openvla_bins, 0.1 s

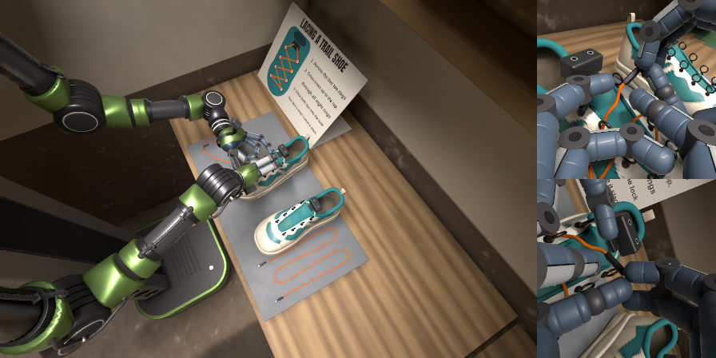R 18 -47 738, 73 -37 57, 47 -32 -82, 0, tips 0 -5 128, 12 7 132, -12 2 129. L -11 -67 760, 88 48 1, -42 78 -46, 0, tips 0 11 145, 12 -18 147, -12 21 97. Base. Camera 800, 0 -41 -91

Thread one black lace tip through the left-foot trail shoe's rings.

128 128 128 128 128 128 0 128 128 128 128 128 128 128 128 128 129 128 128 128 128 128 0 128 128 128 128 128 128 128 128 128 128 128 128
